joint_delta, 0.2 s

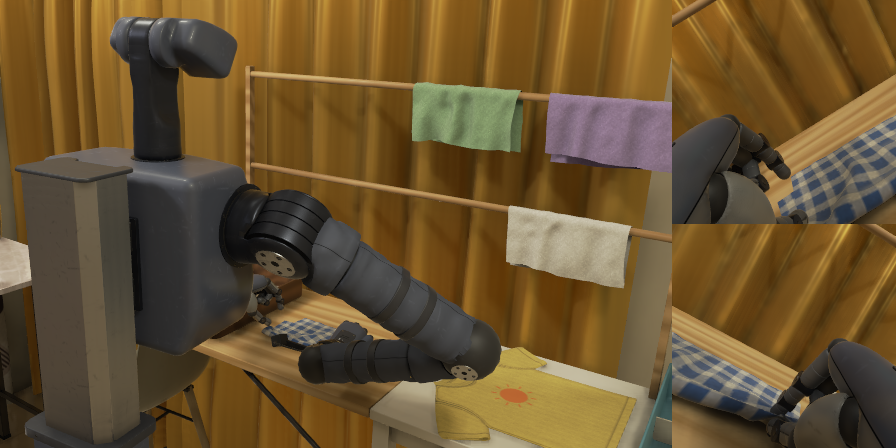R joints 38 51 -99 121 -48 -78 118, 449 -153 22, 65 14 -75, 76 -9 64, 0, tips 14 38 124, 17 52 126, 7 45 63, -10 43 56, -22 42 51. L joints 59 42 -109 126 -27 -70 108, 455 45 66, 49 -28 -83, -82 19 -54, 18, tips 15 -24 124, 15 -69 125, 7 -44 74, -10 -40 66, -21 -39 59. Torso joints 698. Base. Camera -715 -689 680, 86 43 -28, 46 -89 4

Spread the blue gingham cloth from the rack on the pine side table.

Rt503514495i502486494m500500500r500500500l500500500 L532513501507552546475501t500500500i500500500m500500499r500500499l500500500 B500500500
